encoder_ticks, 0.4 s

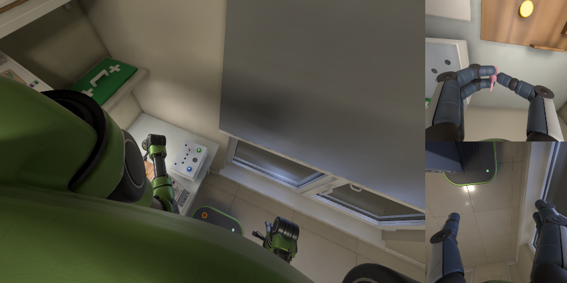R joints -1 -38 112 0 -108 0, 152 -220 119, 11 0 -99, 99 0 11, 126, tips 0 -75 146, 12 74 147, -12 74 147. L joints 42 -12 98 -34 -61 -121, 301 493 137, 0 1 -100, -1 100 1, 0, tips 0 8 130, 12 -9 131, -12 -8 131. Torso joints 833. Base. Head 25 62. Camera 89 28 1040, 43 20 -88, 42 -91 0
2040,1615,3327,2050,817,2053,126,0,-75,146,12,74,147,-12,74,147,2524,1911,3163,1660,1350,671,0,0,8,130,12,-9,131,-12,-8,131,833,0,0,2048,2332,2753

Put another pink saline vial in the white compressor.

2041,1615,3327,2050,818,2052,126,0,-75,146,12,74,147,-12,74,147,2247,1930,3188,1601,1138,892,0,0,6,128,12,-7,130,-12,-7,130,833,0,0,2048,2333,2753
